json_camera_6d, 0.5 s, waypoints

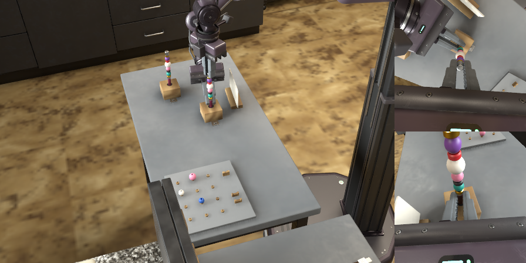R 43 -100 1609, 12 94 -31, -99 11 -4, 9. L 37 -181 1525, 5 74 67, 64 49 -59, 11. Base. Camera 1067, -5 -74 -67
{"right": {"position": [0.043, -0.100, 1.609], "rotation": [0.001, -0.308, -0.951, -0.993, 0.114, -0.038], "gripper": 0.009}, "left": {"position": [0.037, -0.181, 1.525], "rotation": [0.765, -0.463, 0.449, 0.642, 0.490, -0.589], "gripper": 0.011}, "base": [0.000, 0.000, 0.000]}

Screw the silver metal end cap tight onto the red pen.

{"right": {"position": [0.043, -0.100, 1.609], "rotation": [0.008, -0.307, -0.952, -0.993, 0.108, -0.043], "gripper": 0.000}, "left": {"position": [0.037, -0.181, 1.527], "rotation": [0.931, 0.204, -0.303, -0.361, 0.642, -0.677], "gripper": 0.000}, "base": [0.000, 0.000, 0.000]}
